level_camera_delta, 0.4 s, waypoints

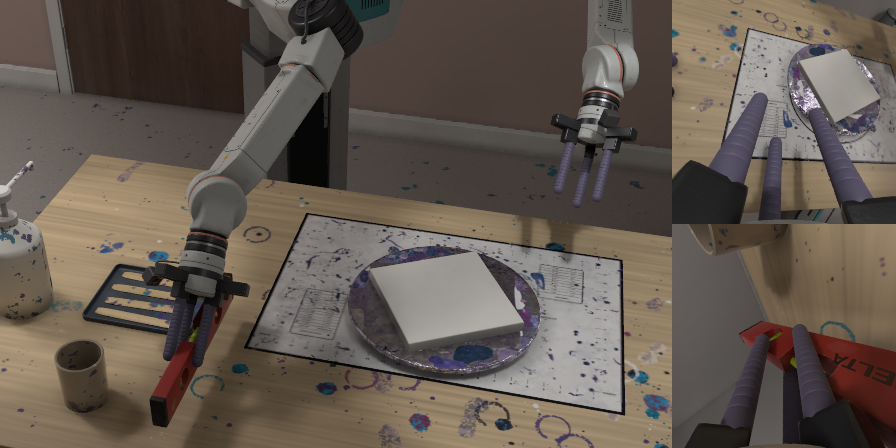R -213 988 1052, -17 65 -74, -35 66 66, 34. L 433 904 1378, -28 64 -71, -92 -38 2, 58. Camera 1063, 1 58 82, 100 -2 0

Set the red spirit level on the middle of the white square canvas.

R630485549501482500483 L500500500
